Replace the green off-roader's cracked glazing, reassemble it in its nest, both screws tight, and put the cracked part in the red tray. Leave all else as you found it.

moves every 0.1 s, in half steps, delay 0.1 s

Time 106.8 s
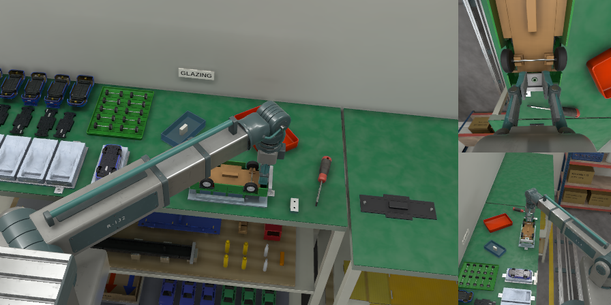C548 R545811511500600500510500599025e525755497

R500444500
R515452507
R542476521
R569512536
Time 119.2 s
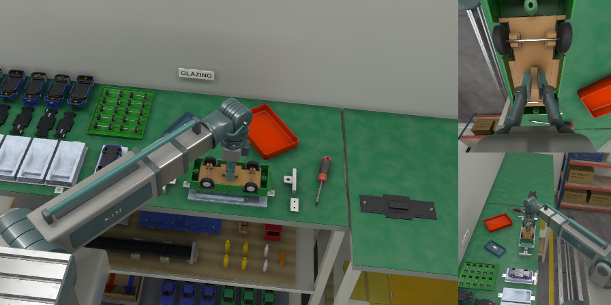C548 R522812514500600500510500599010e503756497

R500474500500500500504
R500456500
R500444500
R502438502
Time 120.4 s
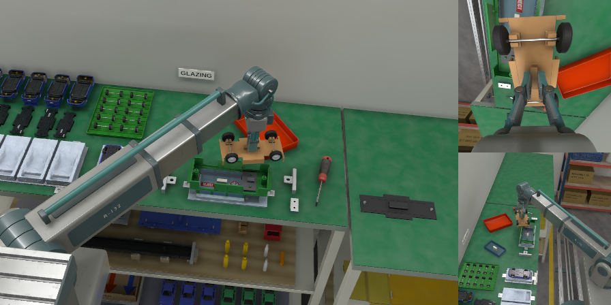C548 R539795528500600500484500599010e520741512

R623508602502426500500
R623508602500422498500
R623508600500422498500
R623508600500422498500
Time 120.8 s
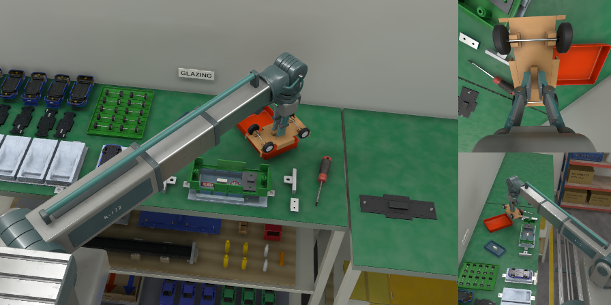C548 R560796546499600500445500583010e541742529

R623508600502424500500
R619512599502428500500
R612520593502434500500
R599532582500442498500
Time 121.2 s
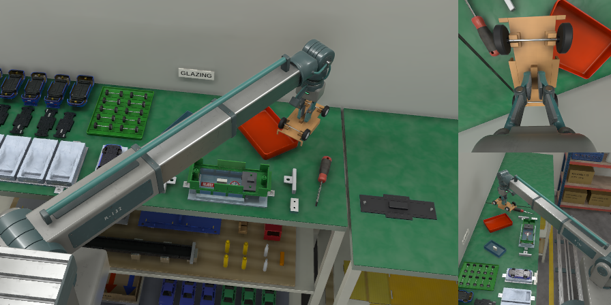C548 R580798563499600500414499551010e562743546

R582546569500452498500
R563558553500462498500
R543564537502470500500
R528564524502478500500
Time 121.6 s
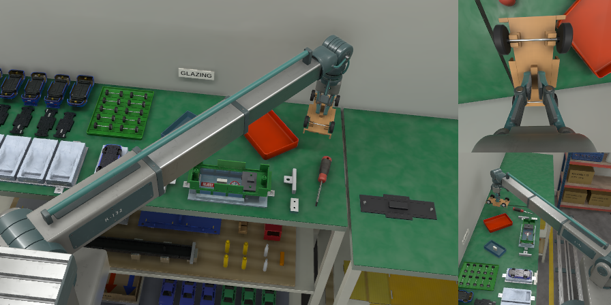C548 R595805575500600500403500523010e577749559

R515560513502484500500
R507556507500490500500
R502548504500494500500
R502536500
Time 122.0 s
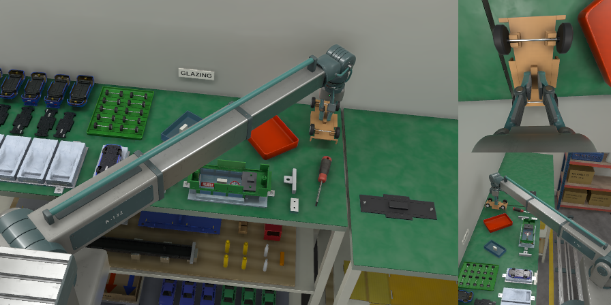C548 R599815578500600501401500512010e580759562

hold
hold
R500500500
hold
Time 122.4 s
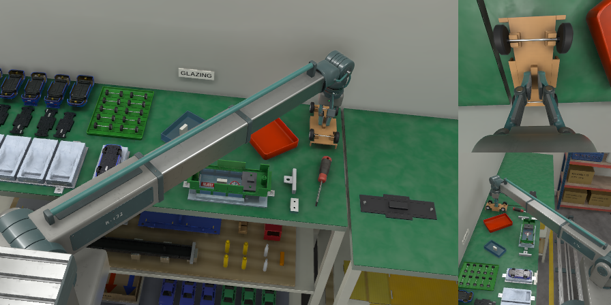C548 R599820578500600501401500511010e581763562

hold
R500500500500500500521
hold
hold
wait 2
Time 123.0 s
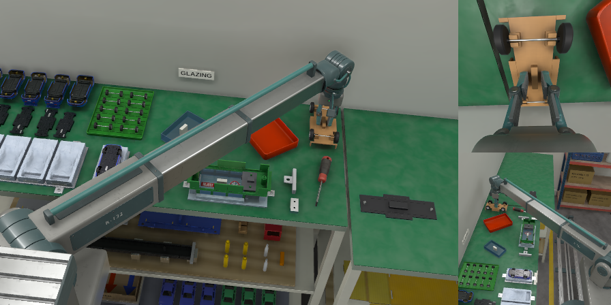C548 R599820578500600501401500511029e581763562

hold
R500490500
R500470500
R498448498
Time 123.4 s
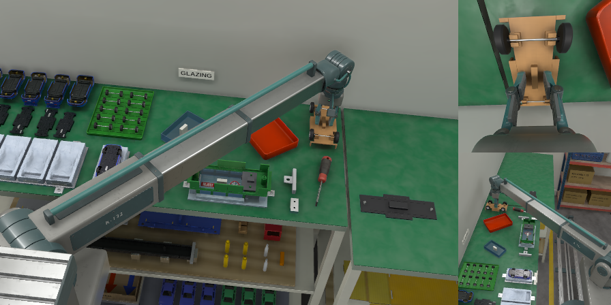C548 R599819578500600501401500511031e581763562

R493432493500504500500
R476432476500514500500
R454442452500528500500
R430458426500542500500
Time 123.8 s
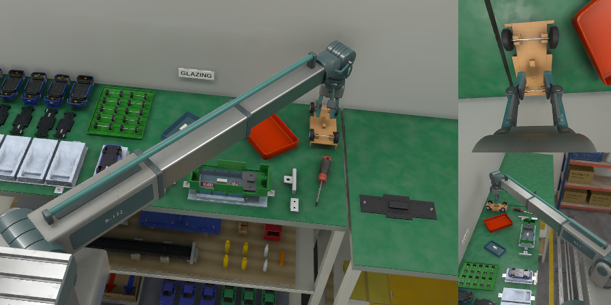C548 R597808576500600501401500515031e579754560

R412476407500556500500
R403488396500568500500
R397494392500578500500
R397496390498584500500
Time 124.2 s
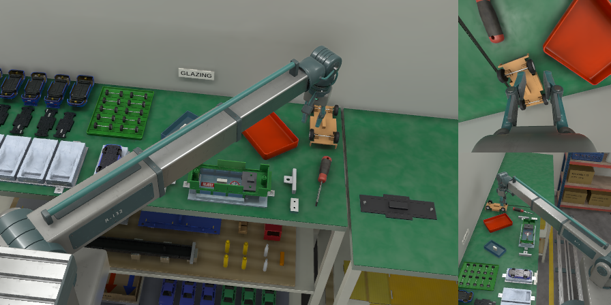C548 R583804561500600501412500547031e566749546

R397498390498588502500
R397498390500590502500
R397498390500590502500
R397496390500586500500
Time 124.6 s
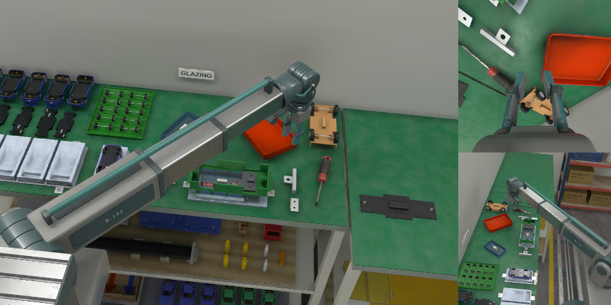C548 R565804542500600501446500584031e548749528

R397496390498582500500
R399498392498574500500
R401498396500566502500
R414504411500550502500
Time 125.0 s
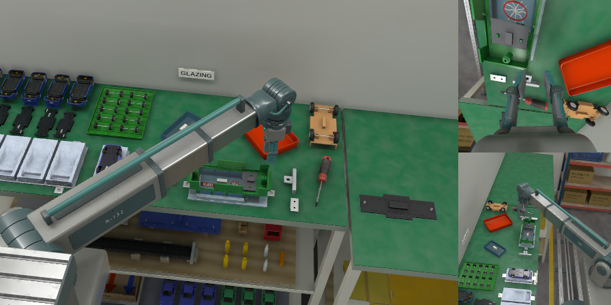C548 R548803524501600500490500599031e530748510

R436512433500534502500
R460516459498518500500
hold
hold
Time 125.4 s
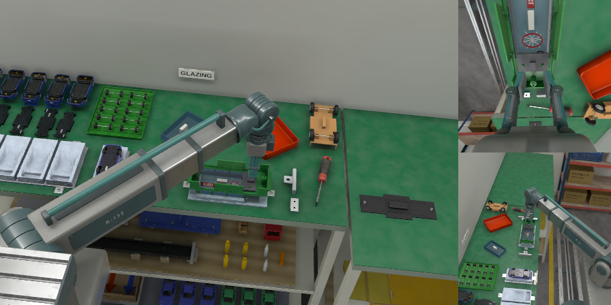C548 R537805513500600500510500600031e518750498

hold
hold
R500514500500500500488
R500526500
R500536500
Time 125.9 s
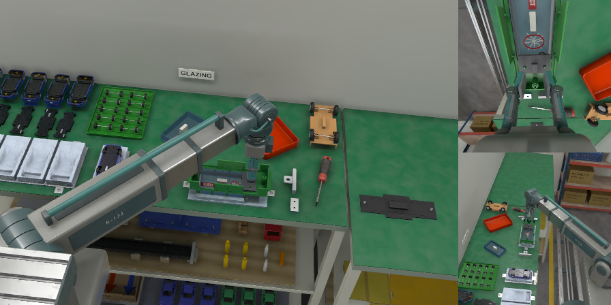C548 R537806512500600500510500599031e517751497

R500538500
R500536500
R500532500
R500522500
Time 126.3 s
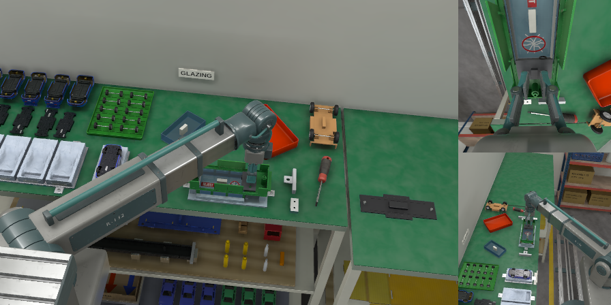C548 R537813512500600500510500599019e517756497

R500512500
hold
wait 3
R500500500500500500488
hold
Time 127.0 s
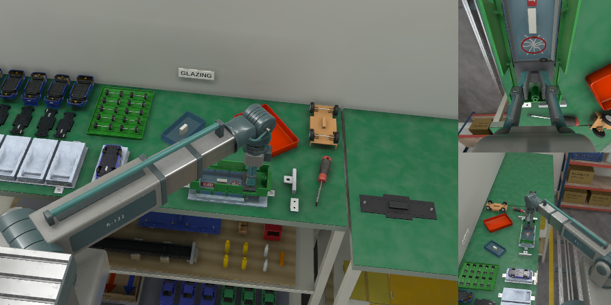C548 R537815512500600500510500599019e517758497

hold
hold
hold
hold
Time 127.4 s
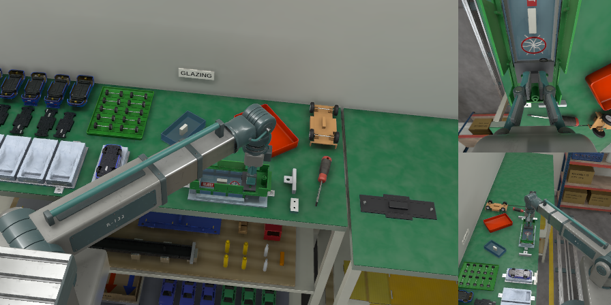C548 R537815512500600500510500599012e517758497

R500490500
R500474500500500500504
R500458500
R500446500
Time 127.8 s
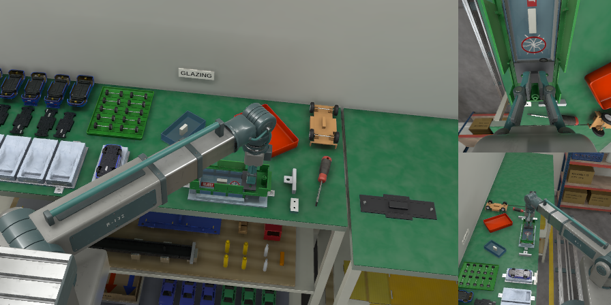C548 R537813512500600500510500599012e517757497

R500442502
R499438506500500502500
R496442528500500504500
R493450563501500508500
